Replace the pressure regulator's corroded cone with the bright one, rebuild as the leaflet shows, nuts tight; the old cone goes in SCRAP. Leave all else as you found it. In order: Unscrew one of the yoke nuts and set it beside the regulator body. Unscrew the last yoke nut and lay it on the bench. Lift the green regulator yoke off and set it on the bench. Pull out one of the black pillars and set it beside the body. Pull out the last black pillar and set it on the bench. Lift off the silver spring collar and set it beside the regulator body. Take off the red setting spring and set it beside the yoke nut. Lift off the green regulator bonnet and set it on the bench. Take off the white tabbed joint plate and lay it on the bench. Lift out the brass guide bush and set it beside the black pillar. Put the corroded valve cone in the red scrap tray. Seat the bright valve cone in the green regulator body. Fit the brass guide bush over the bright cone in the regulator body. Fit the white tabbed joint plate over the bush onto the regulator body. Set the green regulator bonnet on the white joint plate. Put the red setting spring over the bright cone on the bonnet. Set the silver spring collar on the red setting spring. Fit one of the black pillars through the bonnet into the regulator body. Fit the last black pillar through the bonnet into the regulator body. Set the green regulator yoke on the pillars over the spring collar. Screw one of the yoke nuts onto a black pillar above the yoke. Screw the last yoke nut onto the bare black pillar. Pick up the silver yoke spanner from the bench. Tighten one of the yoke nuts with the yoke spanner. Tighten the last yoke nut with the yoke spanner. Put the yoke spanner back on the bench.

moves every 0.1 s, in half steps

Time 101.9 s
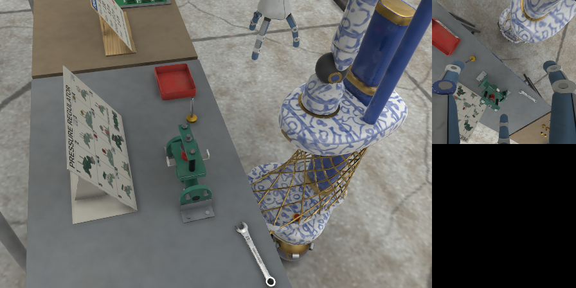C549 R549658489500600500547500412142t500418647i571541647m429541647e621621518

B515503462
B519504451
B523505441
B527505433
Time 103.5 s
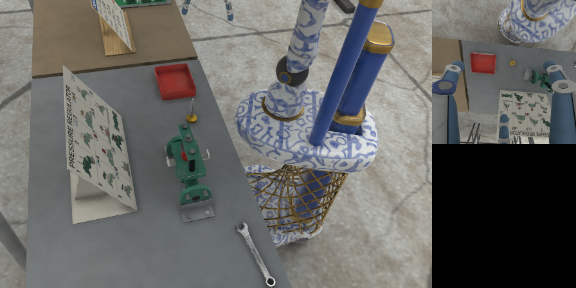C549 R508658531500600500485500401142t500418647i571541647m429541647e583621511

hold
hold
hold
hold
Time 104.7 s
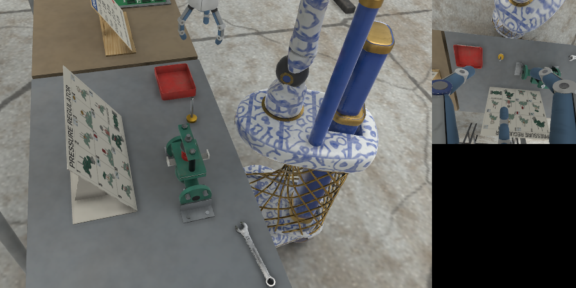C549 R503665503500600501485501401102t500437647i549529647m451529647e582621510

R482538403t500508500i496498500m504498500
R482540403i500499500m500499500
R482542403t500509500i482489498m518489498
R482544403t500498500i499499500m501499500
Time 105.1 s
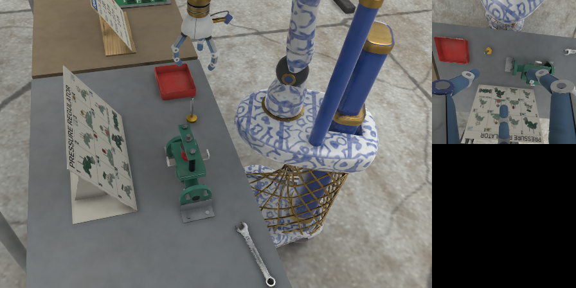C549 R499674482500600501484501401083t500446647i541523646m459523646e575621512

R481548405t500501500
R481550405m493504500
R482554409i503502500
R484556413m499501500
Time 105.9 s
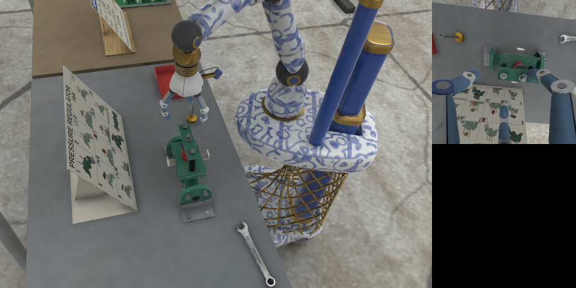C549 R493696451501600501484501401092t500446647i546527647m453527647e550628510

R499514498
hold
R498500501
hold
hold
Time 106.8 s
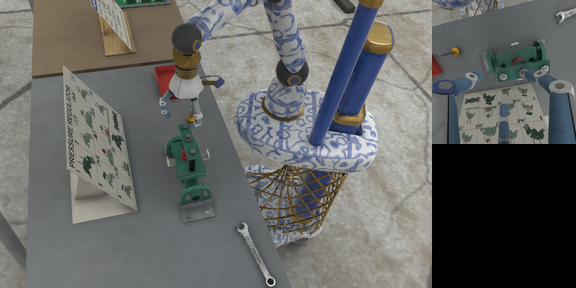C549 R493698451500600500447500415079t500453647i541524647m459524647e550627509

R500506500500604500500t500511500i490494500m510494500
R498510501500604500500t500512500i489494500m510494500
R498512501500606500500t500512500i489494500m511494500
R499512503500606500500t500513500i489494500m511494500
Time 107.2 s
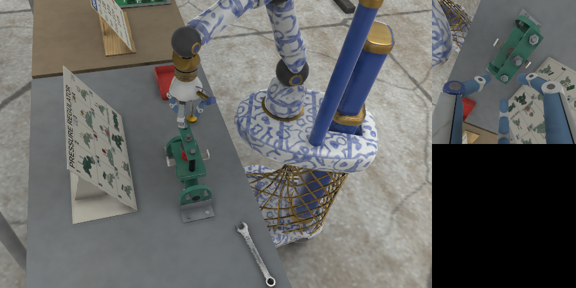C549 R492700451500600500403500477050t500468647i529517647m471517647e552627506

R499512503500606500500t500513500i489494500m511494500
R498510501500606500500t500508500
R500510500500604500500t500513495i484490493m516491493
R500510500500604500500t500503500i498498500m502499500
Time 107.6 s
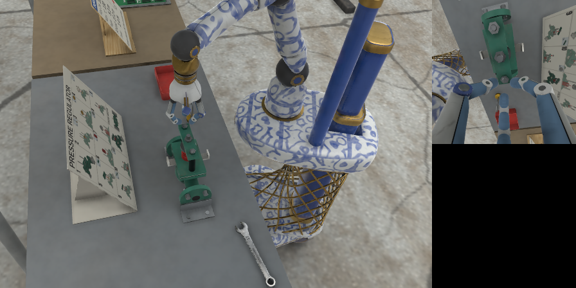C549 R492703451500600500414500551019t500482645i515509644m485509644e553627505

R498508501500606500500t500506498i493496497m507496497
R498506501500606500500t500518491i478487486m522487486
R500502500500598500500t500502499i497498499m503498499
R503500501501562502500t500492504i508505505m492504505
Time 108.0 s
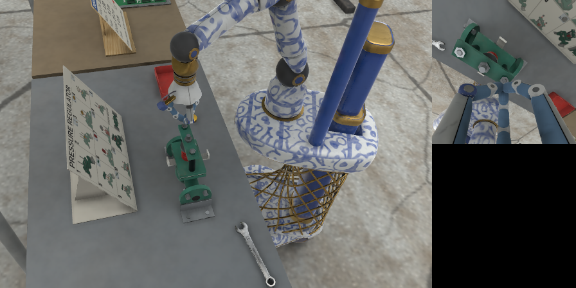C549 R492704451500600500470500595003t500489643i508503641m492504641e554627503

R501500502t500489505
R500500500500504500500
Ri503502501
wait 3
R498502501
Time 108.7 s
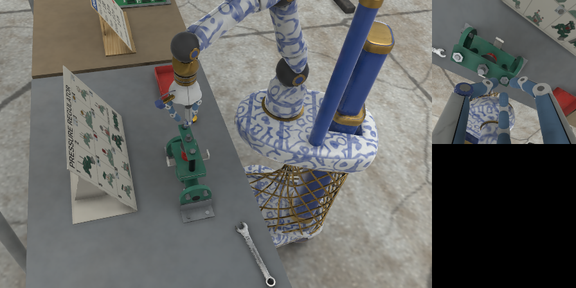C549 R492704451500600500474500597024t500480646i517510647m483509647e554627503

R498506501e492502507
R498510501e491502505
R498510501
R499510498
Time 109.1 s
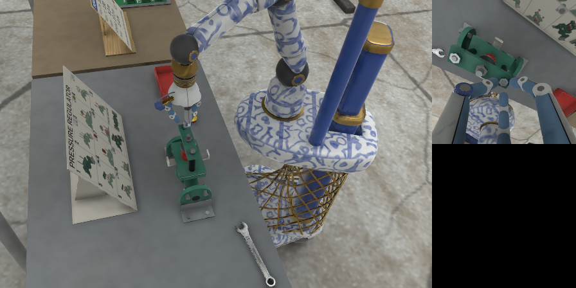C549 R492706451500600500474500597024t500480646i517510647m483510647e553627503

R500510500
R500510500
R500510500
R500510500
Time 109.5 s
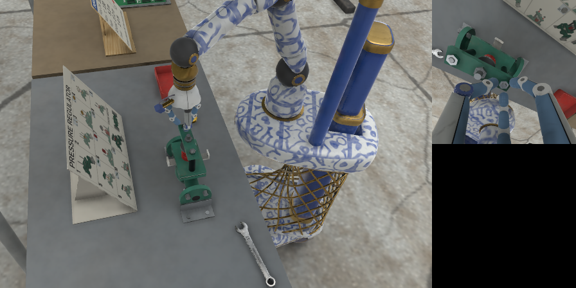C549 R491708451500600500474500597024t500480646i517510647m483510647e552627503

R500508500
hold
R500504500
R500504500
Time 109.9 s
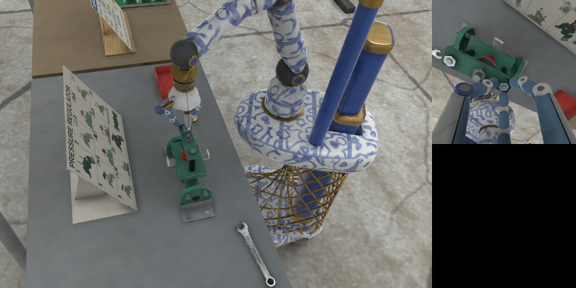C549 R491709451500600500474500597024t500480646i517510647m483510647e552627503

R501504502
R501504502
R500504500
R500500500
Rm500501500
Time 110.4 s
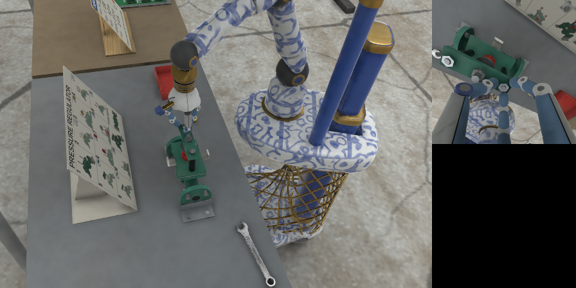C549 R491710451500600500474500597024t500480646i517510647m483509647e552627503

hold
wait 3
Rt500504500i496498500m504498500
R500498500t500505500
Rt500505500i496497500m504497500
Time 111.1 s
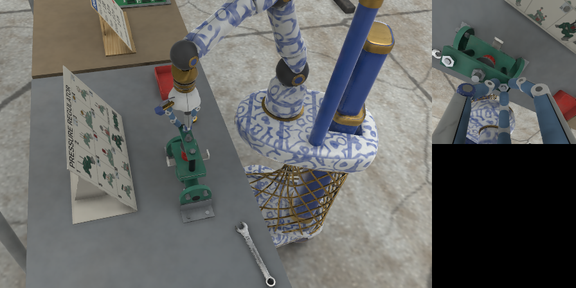C549 R491710451500600500474500597017t500484647i514508647m486509647e552627503

Rt500505500i495497500m504497500
Rt500503500m500499500
Rt500499500i495497500
Rt500505497i494497496m507496496
Rt500510495i489494493m513492493
R502500499t500511495i488493492m515492492
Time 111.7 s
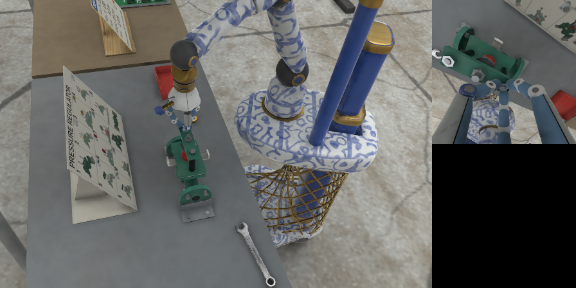C549 R491710451500600500474500597012t500486646i511506646m487507646e552627503

Rm513493493
R500500500500498500500t500505498i494497497m507496497
R499504498500494500500i494497497m506497497
R499504498500474500500t500502499m507496496
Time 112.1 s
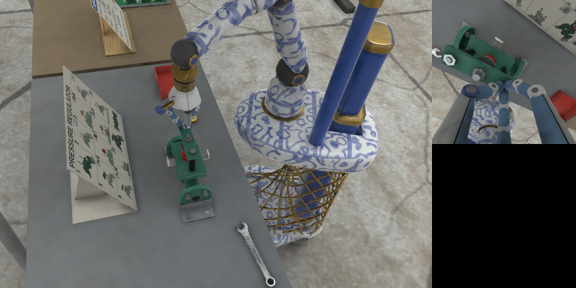C549 R492709451500600500472500596004t500491644i509505645m490505645e552627503

R500504500500432500500t500503499i492496496m508496496
R500504500500398500500t500504498i491495495m509495495
R500504500500382500500i490495494m510494494
R500504500500380500500t500505497i489494493m511494493
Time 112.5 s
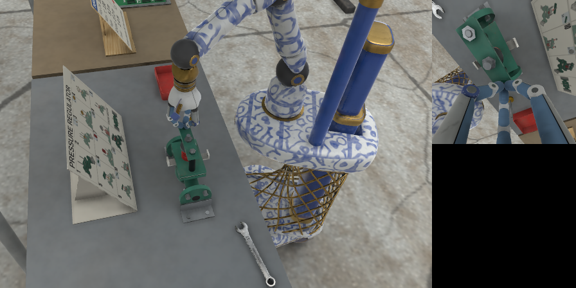C549 R492709451500600500420500561004t500491644i509505645m490505645e551628504

R500504500500380500500t500506497i488494493m512493493
R500504500500380500500t500507496i487493492m513493492
R500504500502378499500t500508496i486493491m514492491
R500504500502378499500
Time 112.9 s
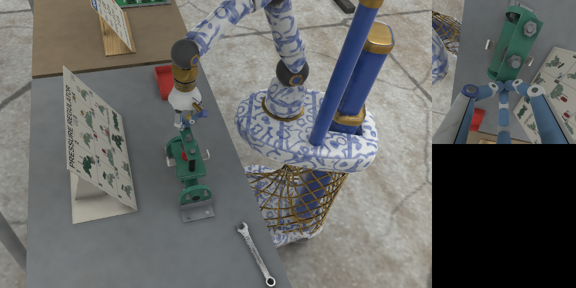C549 R492709451500600500403500477004t500491644i509505645m491505645e549628506

R500504500500380500500e483506518
R500504500500380500500
R500504500500380500500
R500506500500380500500
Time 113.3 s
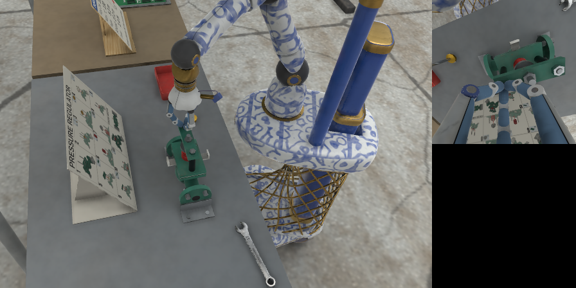C549 R492709451500600500455500411004t500491644i509504645m491505645e546629510

R498506501500380500500
R498504501500378500500
R498504501500378500500e474512523
R497504499500380500500
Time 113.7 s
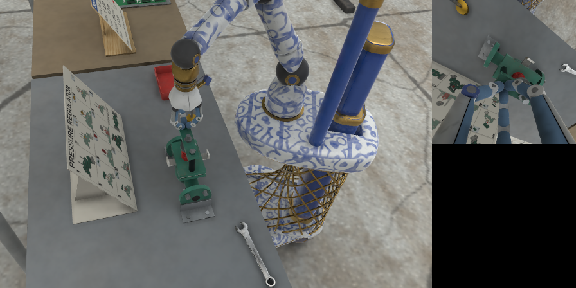C549 R492709451500600500540500408004t500491644i509504645m491505645e542631514

R497504499500380500500
R497504499501380502500
R497504499501380502500
R497504499500378500500e461528528
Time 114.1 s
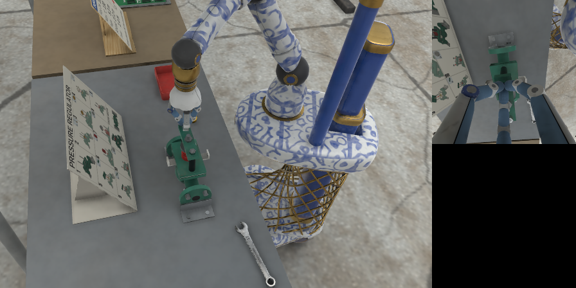C549 R492709452500600500596500472004t500491644i509504645m491505645e537634518

R497504497500378500500
R497504497500398500500
R499504496498444501500
R499504496498480501500
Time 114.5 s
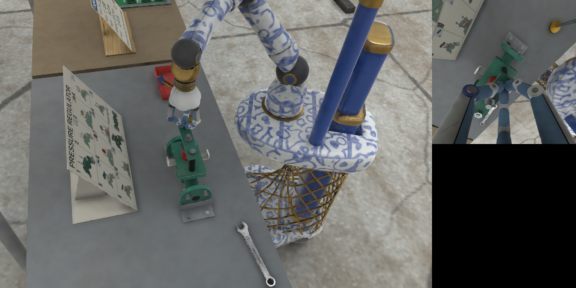C549 R492709452500600500592500538004t500492644i509505645m491505645e531639523

hold
R499504496500500500500
R499504496500502500500t500507496i487493492m513492492
R499502496500506500500t500501499i493497496m506496496
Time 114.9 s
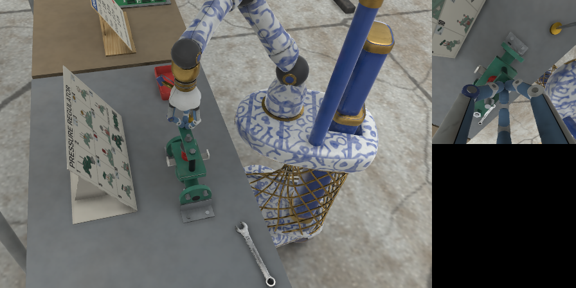C549 R492709452500600500592500539004t500492644i509505645m491505645e531639523

R499502496500524500500t500493501i503502500m497502500
R499502496498564501500t500489503i508505502m492504502
R499502498498598501500t500487503i509506502m491505502
R500502500500612500500t500493502i508506502
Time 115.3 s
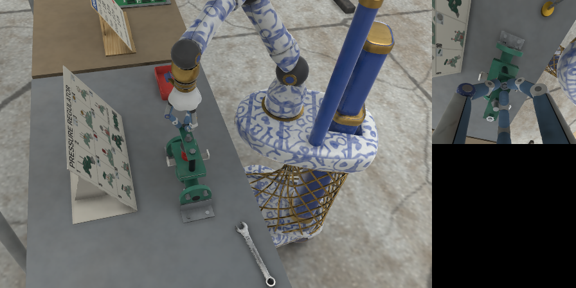C549 R492709451500600500600500498019t500482646i515508646m485508646e534636520

R500500500499612498500i505504501
R498498501498612501500i501501500m499500500
R499498503500612500500t500501500i499499500e523484482
R500500500500612500500
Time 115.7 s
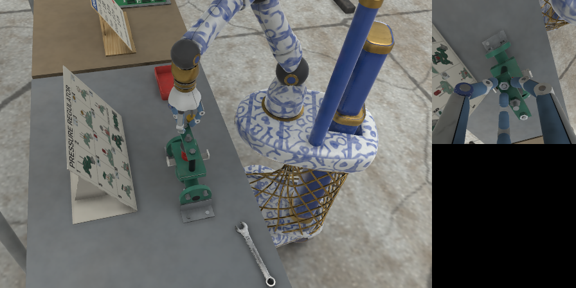C549 R492709451500600500566500425026t500479647i519511647m482510646e541632515

R500500500500614500500
R500500500500614500500
R501500502500612500500i499500500
R500500500500612500500
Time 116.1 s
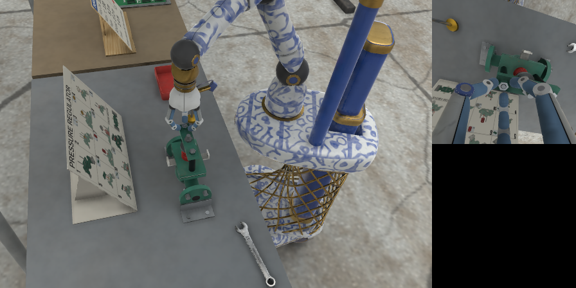C549 R492709451500600500489500401025t500480647i518510647m482510646e545629511

R500500500500612500500
R500498500500612500500
R499500503498614501500
R500500500498614501500
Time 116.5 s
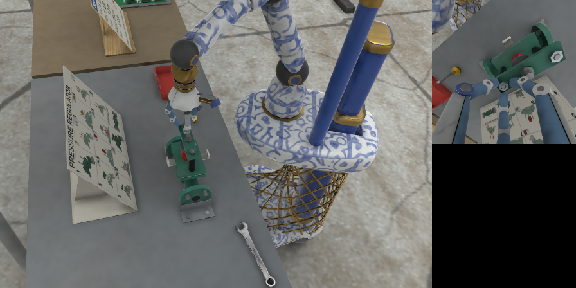C549 R492709451500600500419500441024t500480647i517510647m482510646e548628507

R500500500500612500500
R500500500500612500500
R501498502500612500500
R501498502500612500500e505500496
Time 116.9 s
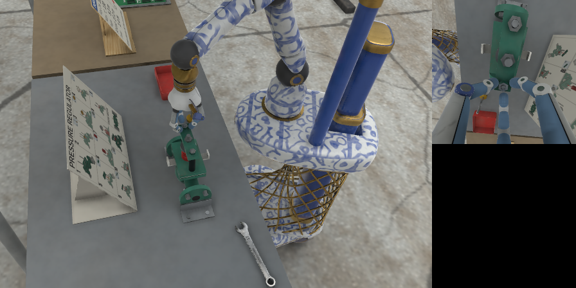C549 R492709451500600500402500520024t500480647i517510647m482510646e551628505

R500500500500614500500
R500500500500614500500
R500500500500612500500
R500500500500612500500
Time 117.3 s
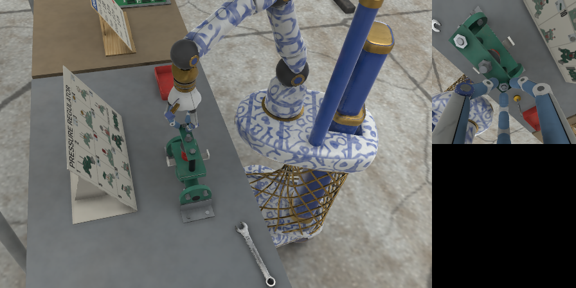C549 R492709451500600500449500586024t500480647i517510647m482510646e552628503

R500500500500612500500
R500500500500612500500
R501500502500596500500
R500498500500554500500
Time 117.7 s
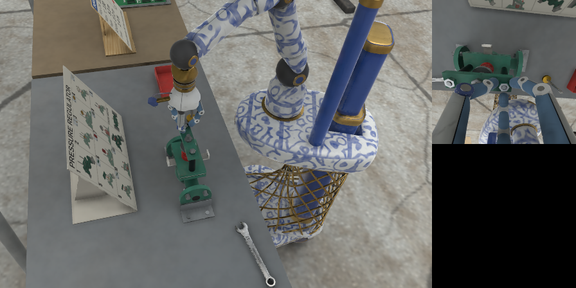C549 R492709451500600500525500597024t500480647i517510647m482510646e553627502

R500498500
hold
hold
hold
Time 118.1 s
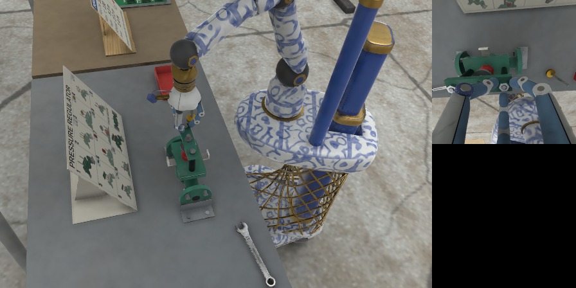C549 R492709451500600500532500595024t500480647i517510647m482510646e553627501

R500502500500496500500t500505500i496497500m504498500
R500504500500486500500
R500502500500448500500t500506500i495497500m504498500
R500500500500410500500t500506500i495497500m504498500
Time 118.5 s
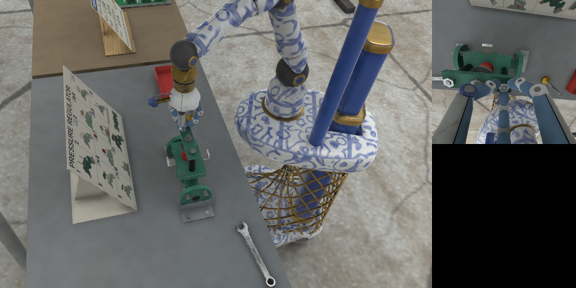C549 R491710451500600500506500600015t500485647i513508647m485508647e553627502

R500500500498392501500t500503500i495497500m502499500
R501500502500388500500t500503498i496497498m504498498
R501500502500386500500t500505496i494495495m508496495
R500502500500386500500m507497496
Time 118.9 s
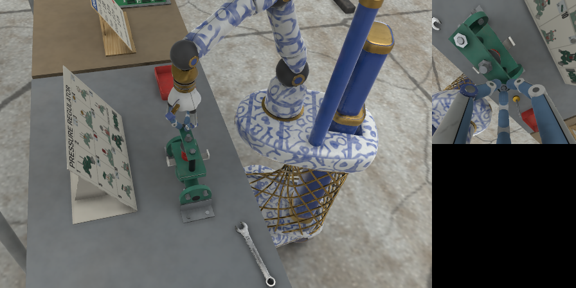C549 R492710451500600500431500572013t500486647i512507647m486507646e552628503

R500500500500388500500i494496496
R500500500500388500500m506498498e488502515
R500500500500386500500
R501498502500386500500
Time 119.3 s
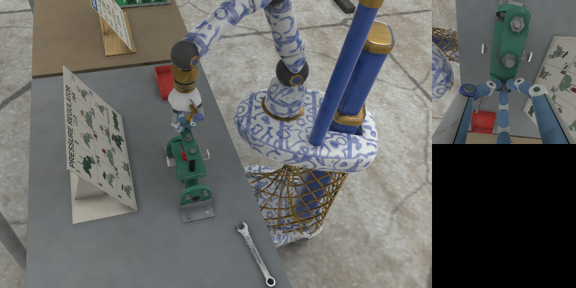C549 R492710451500600500400500497013t500486646i512507646m486507646e550628506

R500500500500388500500
R498500501500388500500
R498500501500386500500
R500500500500386500500
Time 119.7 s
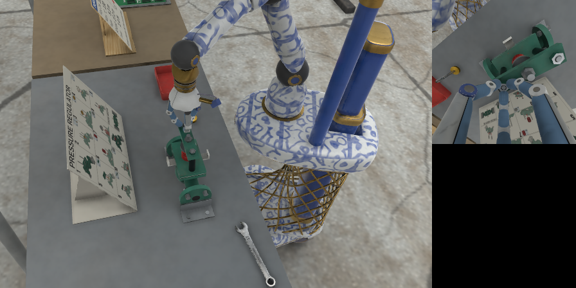C549 R492710451500600500435500424013t500485646i512506646m487507646e548628508

R500500500500388500500e483508518
R498500501500388500500
R497500499500386500500
R499500498500386500500
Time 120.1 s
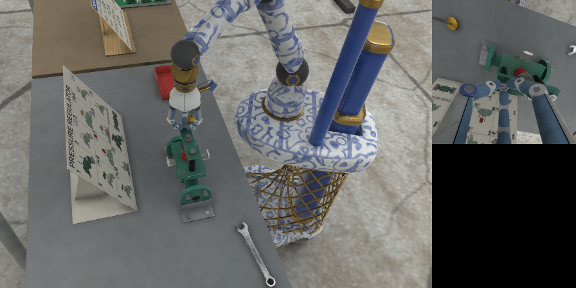C549 R492710451500600500512500401013t500485646i513506646m487507646e544630512

R499500498500388500500
R499500498501388502500t500506498m504497497
R499500498501386502500e472514524
R499500498500386500500
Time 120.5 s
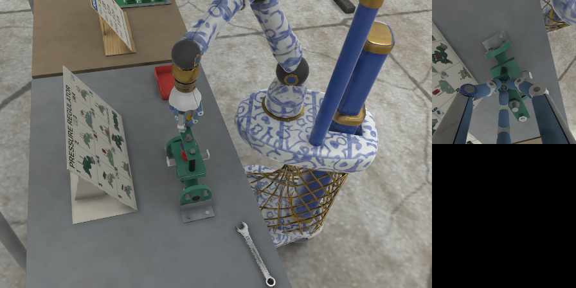C549 R492710452500600500582500442013t500486647i513506646m487507646e540632516

R499500498500388500500
R499500498500388500500
R501500497500386500500
R501500497500394500500
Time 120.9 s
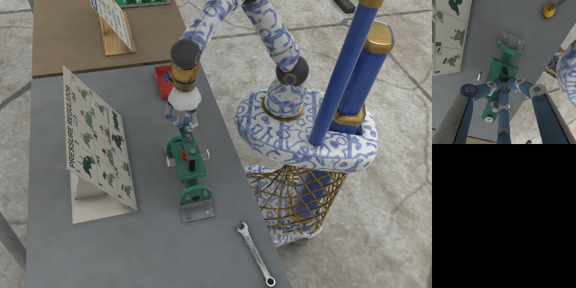C549 R491710452500600500598500521013t500486647i513507647m487507645e533637521

R501500497500434500500
R501500497500476500500
hold
R501502497500500500500
Rt500504498i495497497m502498499
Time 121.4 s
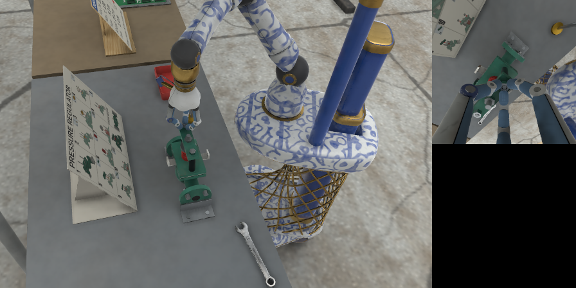C549 R491710452500600500592500540013t500487646i513507647m488507645e531639523

R501500497500504500500t500501499i498499499m501499500
R501498497500516500500t500499500i501500500m499500500
R502498499500554500500t500498500i501500500m499501500
R502500499500590500500t500498500i501501500m498501500
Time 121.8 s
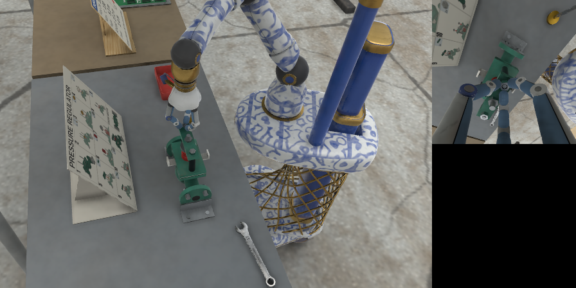C549 R492709451500600500599500515016t500485646i515508647m487507645e532637522

R500500500500608500500t500497500i501502500m497502500
R500500500499612498500t500497500i502502499
R500500500499612498500t500497500i502502499m499500500e525484479
R500500500500612500500t500499500
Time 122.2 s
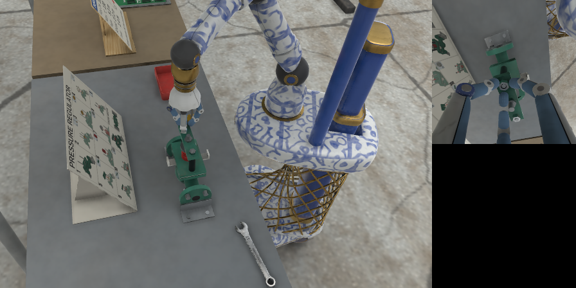C549 R492709451500600500578500438022t500481647i517510646m484508645e539633517

R499500503500612500500t500499500m500500501
R501498502500612500500t500499500m499501501
R500498500500612500500
R500500500500612500500
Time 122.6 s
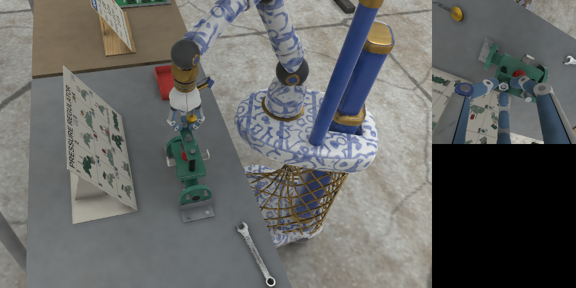C549 R492709451500600500507500400023t500480647i518510646m484509646e544630512

R500500500500612500500m499501500
R501500502500612500500
R498500501500612500500
R498500501500612500500
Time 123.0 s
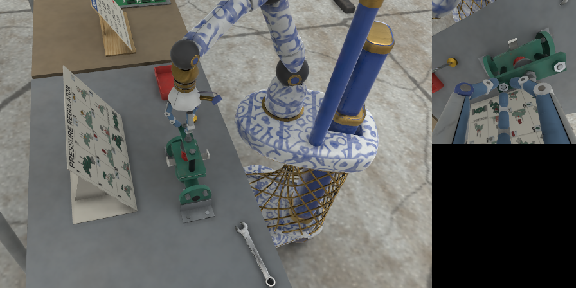C549 R491709451500600500431500427024t500480647i518510646m483509646e547629508

R500498500500612500500e508498493
R500498500498612501500
R500500500498612501500
R500500500500612500500
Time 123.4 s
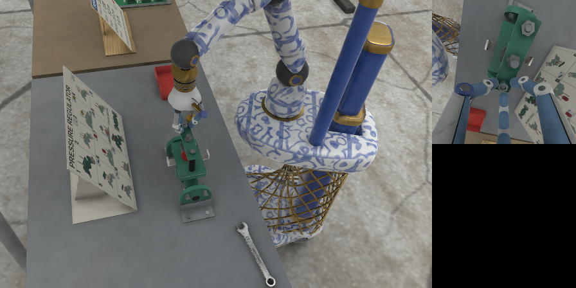C549 R492709451500600500400500501024t500480647i518510646m483510646e550628506

R501500502500612500500
R501500502500612500500
R501500502500612500500
R500500500500612500500
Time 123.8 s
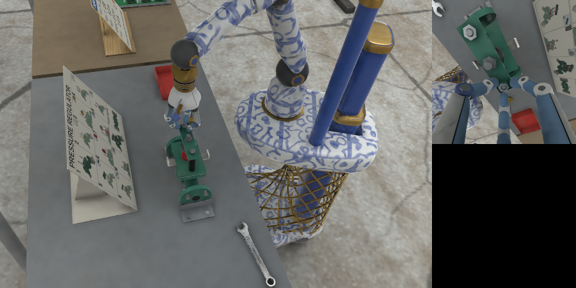C549 R492709451500600500433500575024t500480647i518510646m483510646e552628504

R500500500500612500500
R500498500500612500500
R500498500500612500500
R500500500500604500500
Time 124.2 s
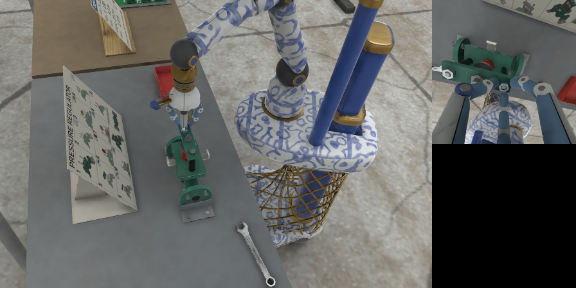C549 R491709451500600500509500600024t500480647i518510646m483510646e553627502

R500500500500566500500
R500500500500526500500
hold
hold
hold
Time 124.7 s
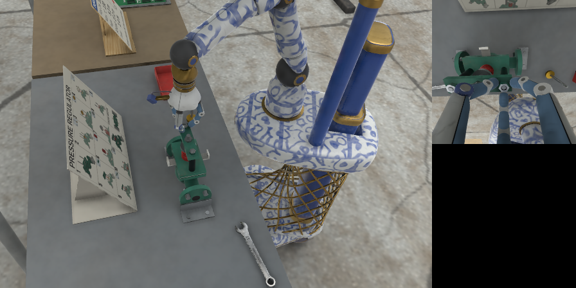C549 R491709451500600500529500596024t500480647i518510646m483510646e553627501

R502500499500494500500t500505500i497498500m503498500
R502502499500484500500
R500502500500448500500t500505500i496498500m504498500
R498500501500410500500t500505500i496498500m504498500
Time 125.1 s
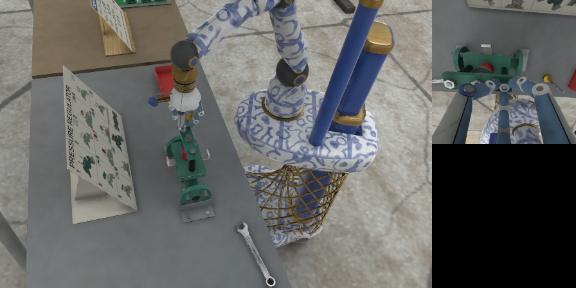C549 R492710451500600500512500599017t500485647i515509646m486508646e553627501

R501500502498392501500t500505500i496498500
R501500502500388500500t500501500i500499500m501500500
R499500503500388500500t500504497i496497497m506498497e488502515
R498500501500388500500t500505496i494496496m507497496
